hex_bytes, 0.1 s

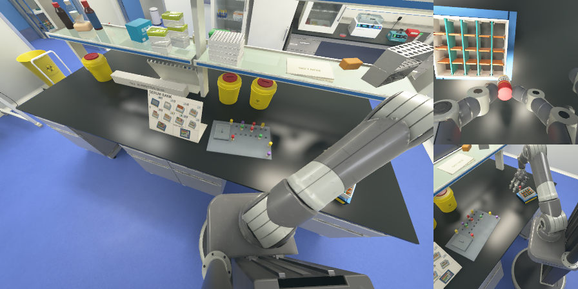R 699 736 357, -5 100 4, -75 -6 66, 16, tips 0 -22 175, 30 95 177, 0 17 178, -30 95 176. Base. Camera 891, 0 83 56, 100 0 0

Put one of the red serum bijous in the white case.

815705802800800800FE1800800800800800800800800800800800800800800800
